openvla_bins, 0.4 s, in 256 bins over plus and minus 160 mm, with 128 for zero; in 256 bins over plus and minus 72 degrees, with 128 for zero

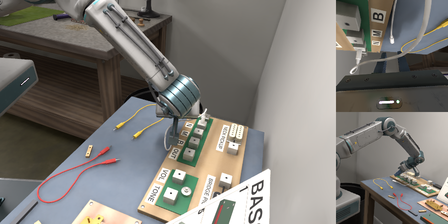R 26 9 705, 1 20 98, -100 -5 2, 26. Camera 474, 7 -82 -57

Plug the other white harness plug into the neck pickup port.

127 137 136 130 127 131 60
